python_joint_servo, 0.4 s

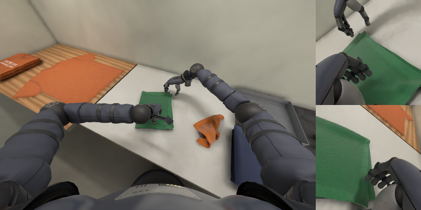R joints 62 25 -59 64 88 -64 -41, 643 -92 53, -3 8 -100, 40 92 6, 54, tips 15 12 125, 21 81 126, 4 82 126, -13 82 122, -28 84 110. L joints 65 30 -88 125 28 -82 78, 435 4 60, 3 -5 -100, -95 31 -4, 54, tips 15 -13 125, 21 -81 126, 4 -82 126, -13 -82 122, -28 -84 109. Torso joints 662. Base. Head 0 52. Camera 126 0 567, 62 0 -78, 0 -100 0
right.servo_j([1.090, 0.443, -1.037, 1.111, 1.536, -1.110, -0.713])
right.gripper.move(0.054)
right.move_thumb(0.015, 0.012, 0.125)
right.move_index(0.021, 0.081, 0.126)
right.move_middle(0.004, 0.082, 0.126)
right.move_ring(-0.013, 0.082, 0.122)
right.move_little(-0.028, 0.084, 0.110)
left.servo_j([1.142, 0.520, -1.543, 2.182, 0.497, -1.429, 1.365])
left.gripper.move(0.054)
left.move_thumb(0.015, -0.013, 0.125)
left.move_index(0.021, -0.081, 0.126)
left.move_middle(0.004, -0.082, 0.126)
left.move_ring(-0.013, -0.082, 0.122)
left.move_little(-0.028, -0.084, 0.109)
torso.move(0.662)
base.move(0.000, 0.000, 0.000)
head.move(0.000, 0.901)

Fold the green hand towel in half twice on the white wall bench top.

right.servo_j([1.089, 0.456, -1.064, 1.187, 1.397, -1.026, -0.365])
right.gripper.move(0.056)
right.move_thumb(0.015, 0.011, 0.125)
right.move_little(-0.028, 0.083, 0.110)
left.servo_j([1.192, 0.624, -1.498, 2.066, 0.633, -1.256, 1.240])
left.move_index(0.021, -0.082, 0.126)
torso.move(0.661)
